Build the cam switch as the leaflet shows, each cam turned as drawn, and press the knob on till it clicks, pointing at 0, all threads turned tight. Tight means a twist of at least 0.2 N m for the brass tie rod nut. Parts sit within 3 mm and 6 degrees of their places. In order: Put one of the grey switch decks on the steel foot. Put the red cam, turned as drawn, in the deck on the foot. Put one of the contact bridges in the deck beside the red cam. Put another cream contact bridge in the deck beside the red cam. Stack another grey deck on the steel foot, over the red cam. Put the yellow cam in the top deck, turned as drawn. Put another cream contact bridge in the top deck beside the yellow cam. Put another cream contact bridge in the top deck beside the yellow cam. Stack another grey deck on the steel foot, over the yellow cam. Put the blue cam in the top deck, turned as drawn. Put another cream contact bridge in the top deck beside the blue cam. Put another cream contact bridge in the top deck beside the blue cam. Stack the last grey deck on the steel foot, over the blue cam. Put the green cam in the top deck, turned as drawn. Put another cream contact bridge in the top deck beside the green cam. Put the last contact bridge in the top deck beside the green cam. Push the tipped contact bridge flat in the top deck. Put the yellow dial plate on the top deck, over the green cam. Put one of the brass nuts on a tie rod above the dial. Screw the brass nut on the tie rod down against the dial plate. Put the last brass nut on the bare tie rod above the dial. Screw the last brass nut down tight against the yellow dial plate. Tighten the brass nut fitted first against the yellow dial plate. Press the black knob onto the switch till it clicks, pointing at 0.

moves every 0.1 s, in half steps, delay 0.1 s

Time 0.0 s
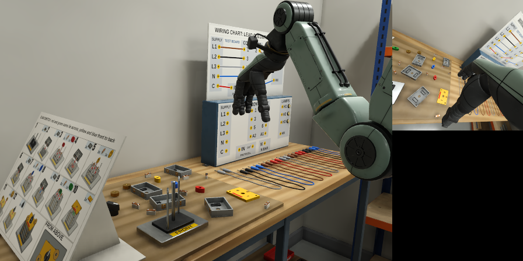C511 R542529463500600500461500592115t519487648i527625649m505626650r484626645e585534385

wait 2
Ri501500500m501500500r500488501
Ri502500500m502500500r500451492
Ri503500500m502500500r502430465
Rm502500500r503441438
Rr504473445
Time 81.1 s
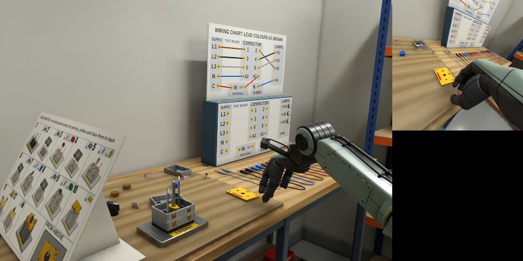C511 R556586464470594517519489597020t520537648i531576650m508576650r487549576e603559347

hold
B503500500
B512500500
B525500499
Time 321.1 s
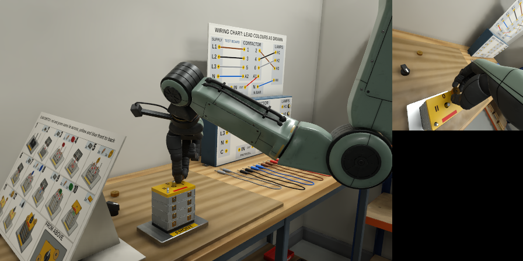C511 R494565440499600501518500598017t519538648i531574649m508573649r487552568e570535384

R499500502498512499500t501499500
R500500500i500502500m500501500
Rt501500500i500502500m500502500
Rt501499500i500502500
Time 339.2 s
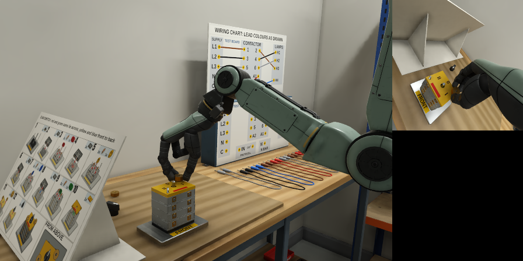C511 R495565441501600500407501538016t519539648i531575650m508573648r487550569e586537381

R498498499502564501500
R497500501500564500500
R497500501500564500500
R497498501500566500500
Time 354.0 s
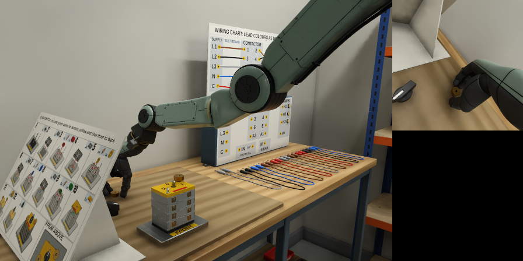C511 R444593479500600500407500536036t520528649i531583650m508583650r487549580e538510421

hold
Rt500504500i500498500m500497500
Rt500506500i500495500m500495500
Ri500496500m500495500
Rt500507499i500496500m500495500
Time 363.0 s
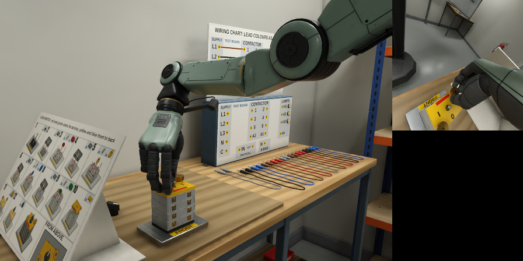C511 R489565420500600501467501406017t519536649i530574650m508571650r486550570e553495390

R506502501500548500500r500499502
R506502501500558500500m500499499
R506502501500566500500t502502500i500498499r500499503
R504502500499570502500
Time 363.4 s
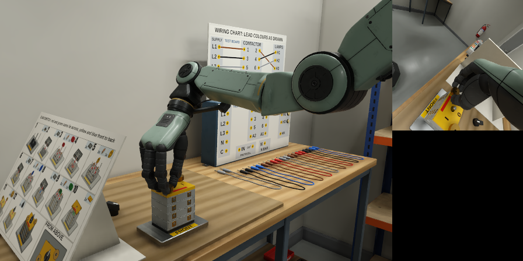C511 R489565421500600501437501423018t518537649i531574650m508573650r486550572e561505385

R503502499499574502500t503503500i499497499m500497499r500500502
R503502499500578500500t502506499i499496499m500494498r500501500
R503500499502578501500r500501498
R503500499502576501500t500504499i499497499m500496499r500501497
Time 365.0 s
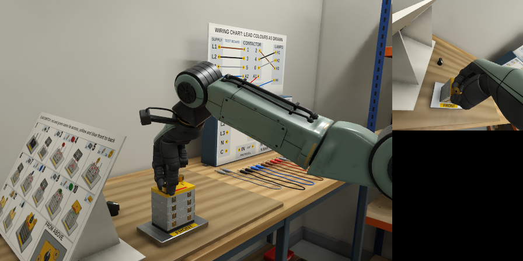C511 R489565420499600500469500595016t520537648i531573650m508572649r486551568e576529350

R498500499501574498500t501505499m500497499
R498500499501576498500t501503499i499498499m500498499r500500501
R498500499500580500500t500503499i499499499r500499503
R497500501498580499500t500502500i499499500r500499504
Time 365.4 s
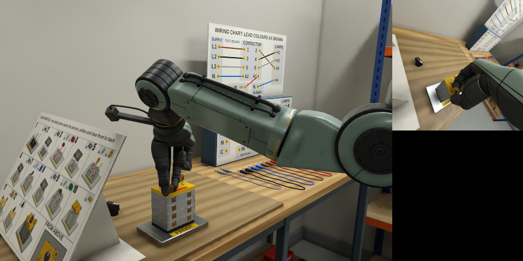C511 R489565420499600501533499594018t519536649i531573649m508572649r486551569e561521353

R497500501498576499500t501505499i499498500r500499504
R497500501498570499500r500499502
R498500499498554499500t501502499i500499499m500499499r500500499
R500498500498534499500t501500500i500500499m500500499r500501497
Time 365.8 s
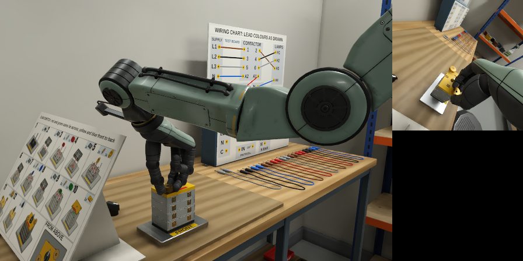C511 R489565420500600501572499569018t519536649i530574650m509573650r486550572e549512358

R500498500500516500500t500499500i500501500m500501500r500501498
Rt500499500i500501500
Rt500499500i500502500m500501500
R500502500497500501500t501498500i500502500m500502500
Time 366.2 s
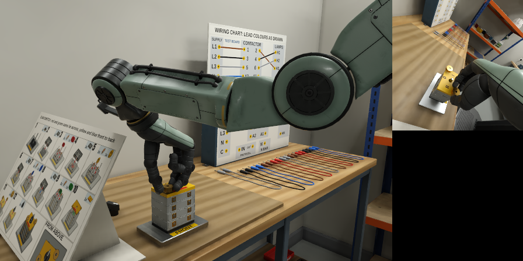C511 R489565420500600501579499561021t519534649i530575650m509574650r486551570e545507360

Ri500502500
Rt500499500i500501500
R500498500500498500500m500503500r500498504
R500498500500486500500i500501500r500499506
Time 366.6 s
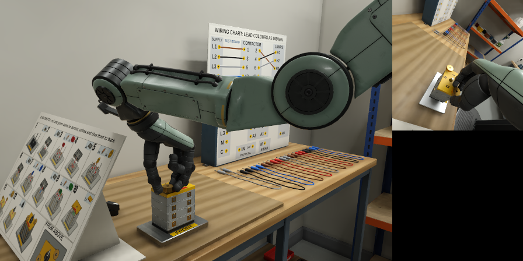C511 R489565420500600500579500561025t519533649i530577649m509576650r486551570e545507361

R500500500500470500500t500501500r500498507
R501502498500448500500r500499505
R501500498500430500500r500499504
R503500499500420500500
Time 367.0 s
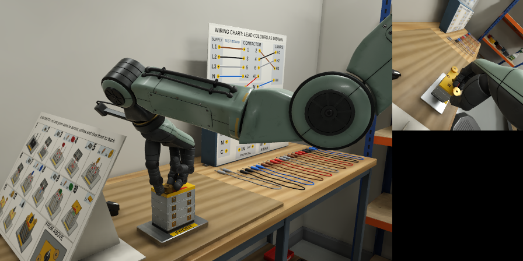C511 R489565420500600500552500585026t519534649i530578649m509578650r486548578e554517356

R503500499502418501500
R502502501502420501500
R502500501500424500500
R502500501499426502500
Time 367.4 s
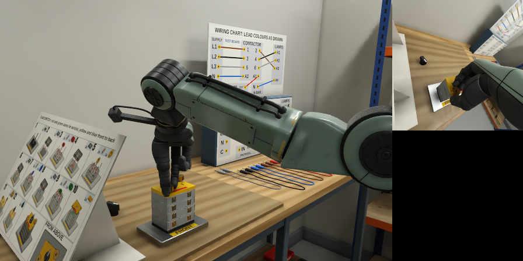C511 R489565420501600500501500600026t519534649i530578649m509578650r486548580e566525352

R500500500501428503500
R502500501501432503500
R502500501499434502500
R501502503499434502500
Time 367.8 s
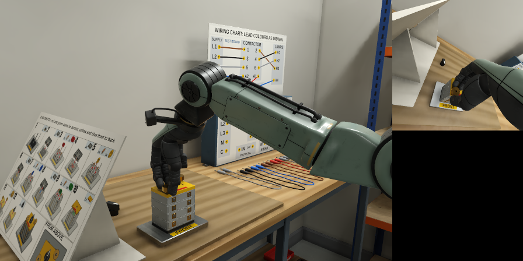C511 R490565420500600501444500583026t519534649i530578649m509578649r486548580e579530351

R501502503500436500500
R499500502498438499500
R499500502497436501500
R502500501497436501500
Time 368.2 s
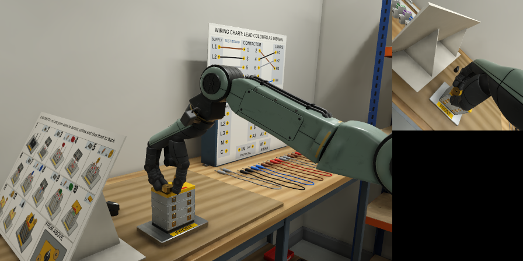C511 R489565420501600501415500552026t519534649i530578649m509578649r486548580e581530354

R502500501497434501500
R501500503499432502500
R501500503500430500500
R499500502498426499500
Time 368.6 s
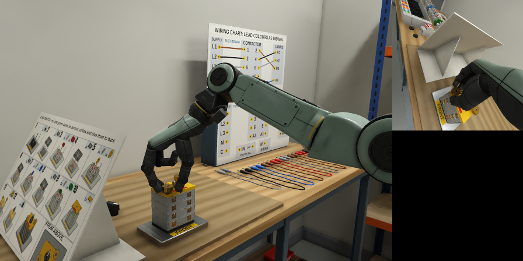C511 R490565420500600501400500504026t519534649i530578649m509578649r486548580e579527362

R499500502498422499500
R499500502498422499500t500503500i500499500m500498500
R499498502498422499500t500504500i500497500m500496500
R499498502498424499500
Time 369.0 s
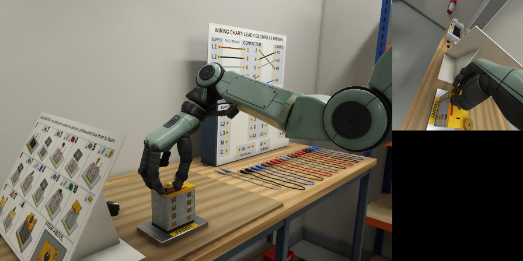C511 R489565421499600501419500442022t519536649i530577650m509576650r486548580e568515378

R500498500499430497500t500501500i500501500m499500500
R500498500499438497500t501505498i500499499m499499499r500500499
R500498500498470499500t501511497i499496499m500497498r500500497
R503498499498510499500t501514496i499494499m500494498r500500496
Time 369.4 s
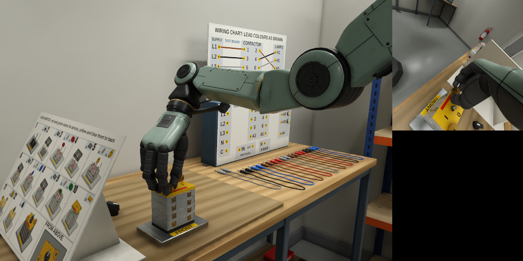C511 R489565421500600501449500414019t520538648i531577649m508575649r486548579e560504386

R503498499500542500500
R501498498500560500500t501513496i499494498m500494498r500500497
R501500498502572501500m500494498r500500497
R501500498502578501500i499494498r500500497
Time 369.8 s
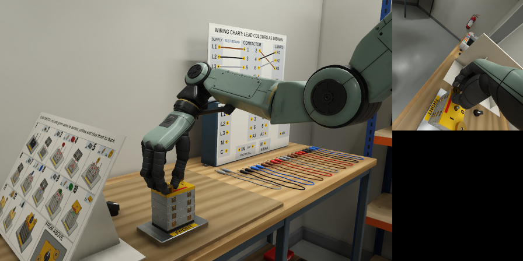C511 R490565421500600500423500436016t519540648i530576649m508574649r486548575e565511381

R501500498500580500500r500501497
R499500497500578500500r500501497
R499500497502576501500
R498500499502574501500r500501497
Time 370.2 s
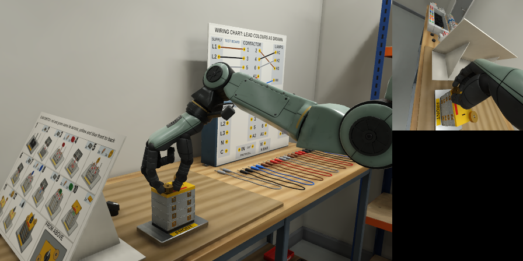C511 R490565420500600500400500497016t519540648i530575649m508574649r486549570e577525365

R498500499502570501500
R498500499502568501500
R498498499502566501500r500502499
R498498499500566500500
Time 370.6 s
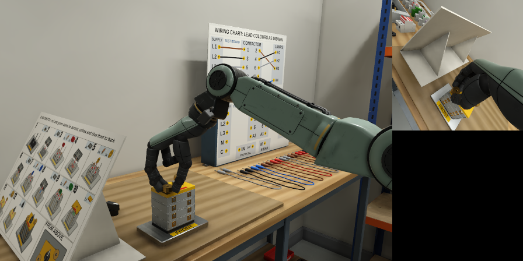C511 R490565420500600500412500548016t519539648i530575649m508574649r486551568e581530355

R497500501500566500500
R497500501501566498500
R497498501501564498500
R497500501501566498500
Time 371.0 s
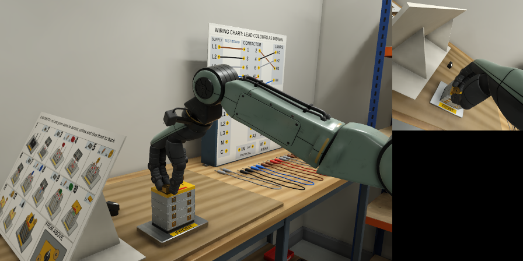C511 R490565420500600500441500580016t518539648i530575649m508574649r486552568e580530351

R497500501501570498500
R497498501501572498500
R499498502501574498500
R498500504501576498500
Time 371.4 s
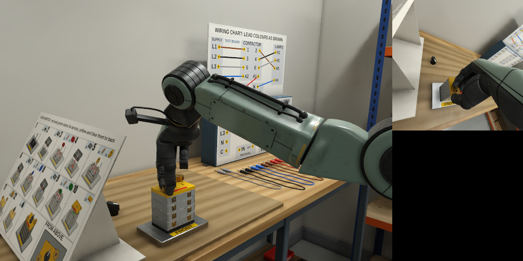C511 R489565420499600500489500599016t518539648i530575649m508574649r486552568e573528350

R498498504501580498500
R498498504499582497500t504514497
R498498504499580497500
R498498504499576497500
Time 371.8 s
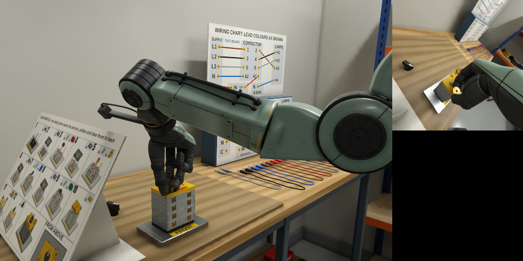C511 R489565420499600501554500584016t518539648i530574649m508573649r486552568e555517355

R501498503499562497500t502507498i500498499m500498499
R501498503498542499500t500500499i500499500m500499500
R501498503498524499500t500499500i500501500m500501500
Rt500499500
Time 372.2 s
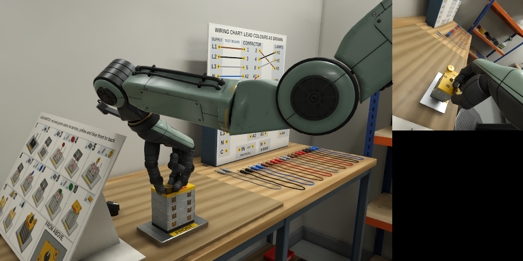C511 R489565420499600501578500562018t517537648i531575649m508574649r486552568e546509360

Ri500502500m500501500
Rt501500500i500502500m500501500
Rt501499500i500501500m500502500
R502500501500492500500t501499499
R502500501500478500500i500498500
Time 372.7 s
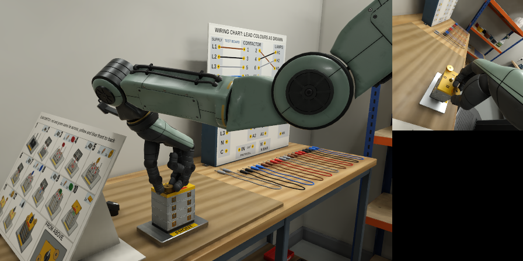C511 R489565420500600501580500561022t518536649i530577649m508576649r486552568e545507361

R501500498500460500500
R501500498500438500500i500499500
R501500498500424500500
R503500499500418500500t500500501r500499501
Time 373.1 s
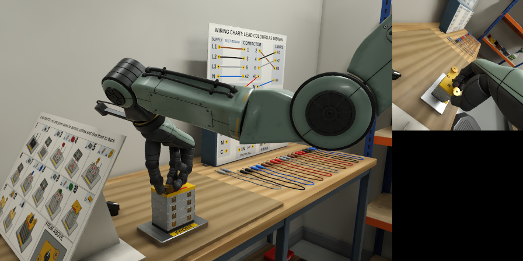C511 R489565420500600500558500582022t518535648i530575649m508577649r486552568e553515356

R502500501500418500500
R502502501502422501500
R502502501502426501500
R503500499500428500500i500501500r500500502
